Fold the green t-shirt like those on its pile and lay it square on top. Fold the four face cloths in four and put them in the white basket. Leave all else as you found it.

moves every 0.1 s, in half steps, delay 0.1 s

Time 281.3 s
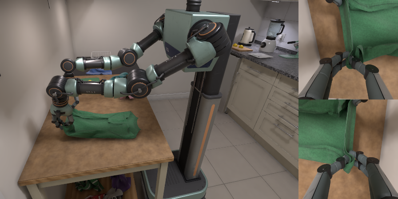C530 R397636452497597475407488466000t500495645i512510648m488512645e472574499 L404636416483597519599517503000t500505646i512496647m488494648e494574413

R484524498498502506500 L485524497500498507500
R488524499497500510500 L487524498499500509500
R488524499496500512500 L490524497496500512500
R493528500497502510500 L491524499498498513500
R493524500497502510500 L494528498499498512500
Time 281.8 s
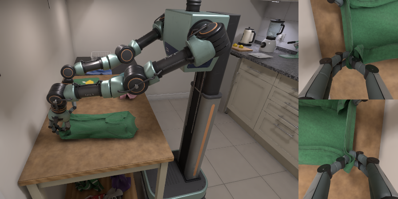C530 R392644451490596473408481467000t500495645i512510648m488512645e469569499 L399644415476595517597524504000t500505646i512496647m488494648e491569412

R496520499497502510500 L495520496497498510500
R497514500499502509500 L498514499
R502506501499500504500 L503506502499500504500
hold
hold
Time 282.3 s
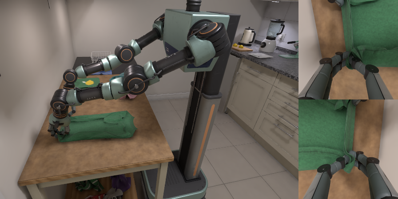C530 R390649451484594471409475468000t500495645i512510648m488512645e469568499 L397649415469594516595530504000t500505646i512496647m488494648e491569411

hold
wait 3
L507496500
hold
hold
hold
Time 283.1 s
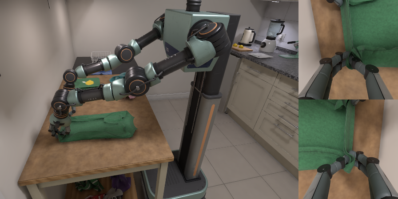C530 R390649451484594471409474468000t500495645i512510648m488512645e468568499 L397649415469594516595531504000t500505646i512496647m488494648e492571412

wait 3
R503496502499500502500t500523486i500476488m500484493 L503496500t500474484i500519489m500521488
R500496503498500503500t500508494i500489493m500493497 L501496498499500502500t500490492i500506495m500507494
R499496504499502504500t500489499i500506497m500505500 L500496497499500504500t500510498i500488499m500490498
R499496504499502504500t500481501i500513498m500510501 L498496499499500504500t500519500i500481500m500483499
R500498503498500503500t500480501i500515499m500512501 L500496497498500503500t500520501i500479501m500481501
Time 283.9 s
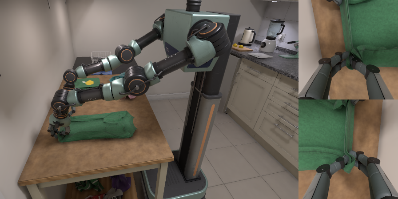C530 R389649451482594471409473468001t500493644i512510647m488513645e469569500 L396649414468593516595532504000t500507645i512495646m488493646e491571412

R499496502498500503500 L501496498498500503500t500514501i500486501m500487501
R499496502498500503500t500495500i500505500m500504500 L500498500499500504500t500505500i500495500m500495500
R500496503499500504500i500501500 L498496499499498504500
R500496503499500504500t500501500i500499500m500499500 L500496497498498503500t500499500m500501500
R500498503498502503500t500501500 L501496498498500503500
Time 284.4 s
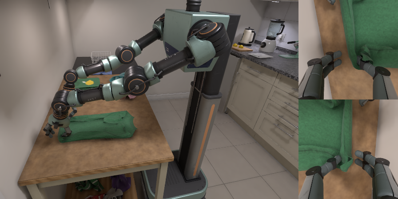C530 R387649451479593469410469469032t500475645i512524646m488524646e469570500 L395649413465593514594535504032t500525645i512476647m488476646e491570412

hold
hold
hold
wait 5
R498494499498500506500 L497496500500500507500
R490494497499500512500 L488496499498498513500
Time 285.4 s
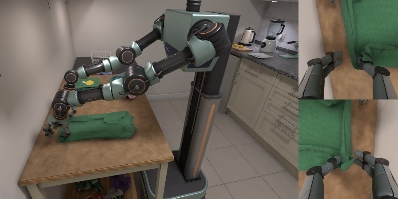C530 R386649451477592469410468470030t500475645i512523646m488523646e470571501 L394649413464592514593536504031t500524645i512476647m488477646e491570412

R479494495497500518500 L479496495496496519500
R472494494495502521500 L474494496493496522500
R472494497496504522500 L474494496492498524500
R477488498499502519500 L478490496491498519500
R492476497500500503500 L492476497496498505500
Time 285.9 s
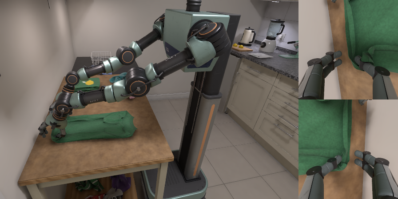C530 R379648449463587467416453472030t500475645i512523646m488523646e470572500 L387649412448585509585552504031t500525645i512476647m488477646e493572413

R504462501503500490500 L504460501501500491500
R512456504503498485500 L512456501503502485500t500499500
R516456505503498485500 L515456503505502484500
R521460505505498484500 L522460504505502484500
R528466506505498484500 L528466506505502484500
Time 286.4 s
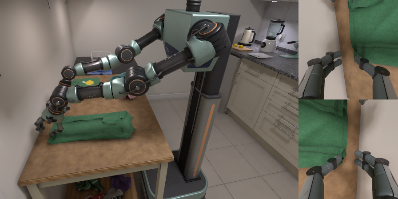C530 R379640449468589468414459471030t500475645i512523646m488523646e469569500 L386640412453588509588547504030t500524645i512476647m488477646e492571413

R534472505505498486500 L535476506503502485500
R540482507503498490500 L537480507504502488500
R542486511501500491500 L541486508503502490500
R540490510503500492500 L541490508501502491500
R532492506502498494500 L534494508502500494500
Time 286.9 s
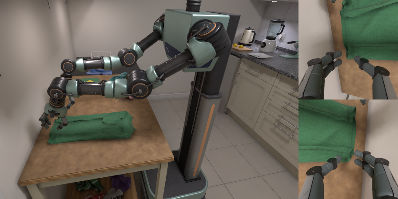C530 R388634451480593471410471469030t500475645i512523646m488523646e473575500 L395634413465593513594535504030t500524645i512476647m488477646e495576414

R524496505501498496500 L524496505501500496500
R513500502
R506498502 L504498501
hold
hold
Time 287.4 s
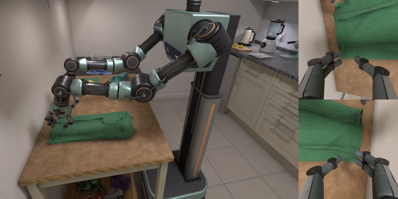C530 R393634452483594472409474467030t500475645i512523646m488523646e477579499 L400634414468594514595531504030t500524645i512476647m488477646e498580416

hold
hold
L502498501
L500498500
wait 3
R504500501500502497500t500491500i500509500m500510500 L504500501501500498500t500509500i500492500m500491500
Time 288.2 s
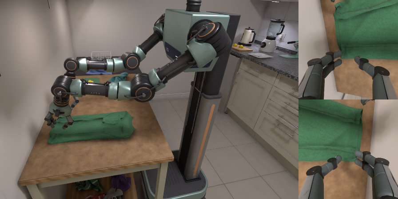C530 R393634452483594472409474467030t500475645i512523646m488523646e477579499 L400634414468594514595531504030t500524645i512476647m488477646e498580415

R506504502t500483500i500518500m500518500 L509502501504498498500t500517500i500484500m500483500
R506506505499502494500t500475500i500525500m500525500 L512504501506498495500t500525500i500476500m500476500
R510508507498504493500t500473500i500528500m500528500 L513508499506498492500t500527500i500473500m500473500
R510506507498504493500t500472500i500529500m500529500 L513506499506496492500t500528500i500471500m500471500
R511508505498504493500t500472500i500524501m500524501 L514508501506496492500t500529499i500471499m500471499
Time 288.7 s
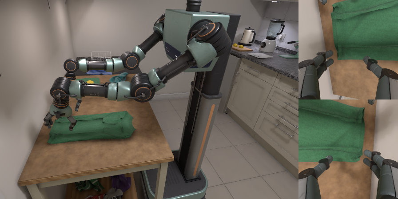C530 R394636453487595471407478470084t500448646i512550647m488550647e476579500 L402636414473595517596526507083t500551646i512451647m488451647e497579414

R511508505498504493500 L514508501508498493500t500518500i500480499m500480499
R511508505499504492500t500490499i500511499m500511499 L516508499508498493500i500489499m500489499
R511508505499504492500t500497499 L516506499505496494500t500505500
R511506505498504493500 L514506501506496492500t500503499
R510508507498504493500 L514508501508498493500t500501499
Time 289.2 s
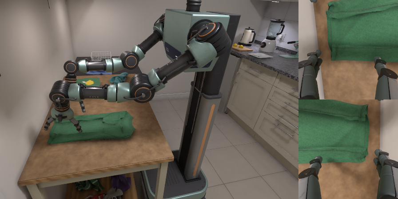C530 R396638454493595470405484474126t500425646i512573647m488573647e475578502 L405638414479595522597519511126t500575646i512426646m488426646e497579412

R510508507498504493500 L514506501508498493500
R510508507498504493500 L514508501506496492500
R510508507498504493500 L513508499505496494500
R508508506498504493500 L514508501508498493500
R509506504498504493500 L516508502508498493500
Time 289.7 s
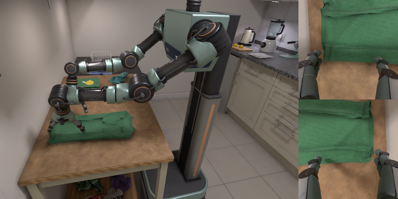C530 R398641456498595468403490478126t500424645i512574646m488574647e474579503 L408641414485595528598511515126t500575645i512426646m488426646e496577410

R511506505498504493500 L514506501508496493500
R511508505499504492500 L516506499506496492500
R509506504499504494500 L513504499505498494500
R506502505500502497500 L510504500
R506506505 L507504500501500498500
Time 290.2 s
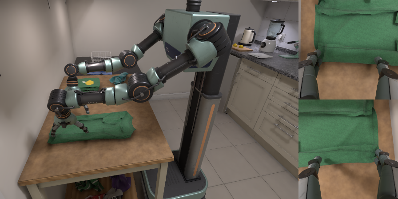C530 R400644456502594466402496482126t500424645i512574646m488574647e473578504 L411644414490594533598504518126t500575645i512426646m488426646e495576408

R503506502 L506506502
R504510501 L504508501
R504512501 L503512500
R503514502 L503514500
R502514501 L503514502
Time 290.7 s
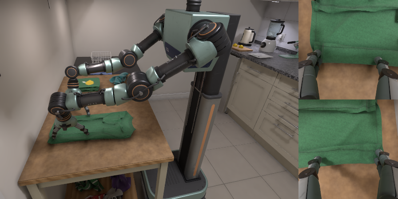C530 R400647457503594466402497482126t500424645i512574646m488574647e473577505 L411647414491594533598503518126t500575645i512426646m488426646e494574407

R503514500 L503514502
R504512501 L503512502
R504510501 L504508501
R503506502 L507506500
hold
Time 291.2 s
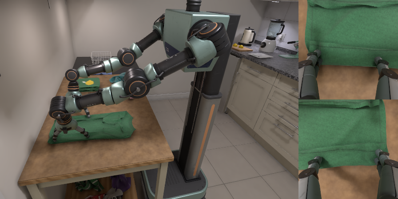C530 R400651457503594466402497482126t500424645i512574646m488574647e471575504 L411651414491594533598503518126t500575645i512426646m488426646e492570406

hold
R504498501t500501501
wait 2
Lt500501500
Lt500501501
Rt500501500
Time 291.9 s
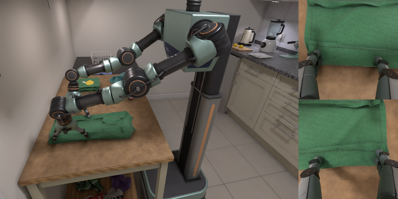C530 R400652457503594466402497482126t500425646i512574646m488574646e470574504 L411652414491594533598503518126t500575645i512426646m488426646e491570406

hold
hold
hold
L509498501
Lt500500499
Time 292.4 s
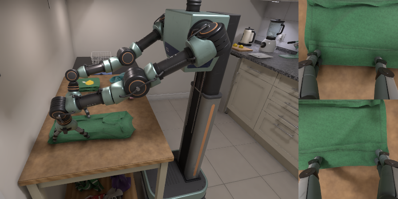C530 R400652457503594466402497482126t500425645i512574646m488574646e470574504 L411651414491594533598503518126t500575646i512426646m488426646e491570406

hold
hold
hold
hold
R506498499497500500500t500502501 L504496505502500501500
R505498496 L502496507
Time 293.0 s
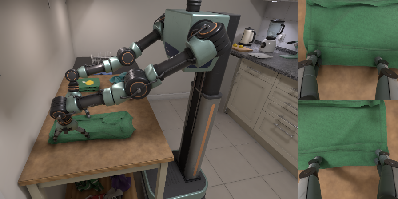C530 R400652457503594466402497482126t500425645i512574646m488574646e470574504 L412652414491594533598503518126t500575645i512426646m488426646e492571406

R506498492496500499500 L502496511503500502500
R507496488494500501500 L502496514505500504500
R507498488494502501500 L502498514506500502500
R507498488494502501500t500501500 L502498514506500502500
R507498488493500500500 L502496514505500504500
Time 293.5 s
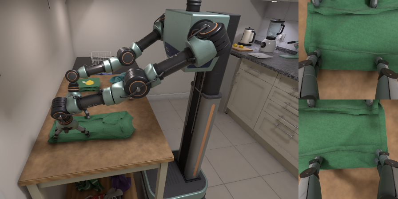C530 R401652454504592462402496482126t500426646i512574646m488574646e470574504 L411652417490592537598504518126t500576645i512426646m488426646e492570407

R507498488493500500500 L502498514505500504500
R505496489494500501500t500500501 L502498514504500501500
R507498488494500501500t500500501 L502496514504500501500t500499501
R507498488494500501500 L502496514506500502500
R508498489496500499500t500501500 L502498514505500504500
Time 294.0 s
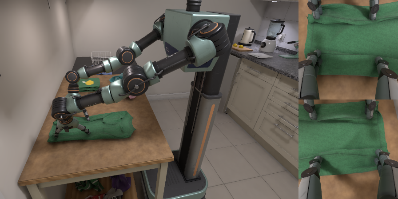C530 R401652450504590457402496482126t500425646i512574646m488574646e469573504 L410652421489590541598504518126t500576645i512426646m488426646e490568407

R507498488496500499500 L502496514505500504500e493484500
R507498488494500501500 L505496514504500501500e490478500
R506498492t500501500 L505496511504500501500t500498500e500498503
R506498495497500500500e496490499 L506498509e514526505
Re494488498 L508496506t500499500e514524505
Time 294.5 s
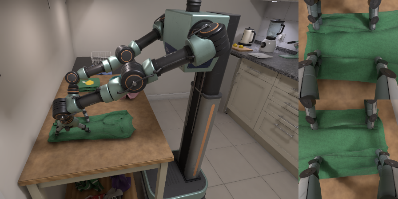C530 R402652447505588454402496482126t500425645i512574646m488574646e468571503 L410651424488588545598505518126t500575646i512426646m488426646e489565407

Le504508501
hold
Lt500501500
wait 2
R504480501m500499501 L503480500
R506464502 L503464500
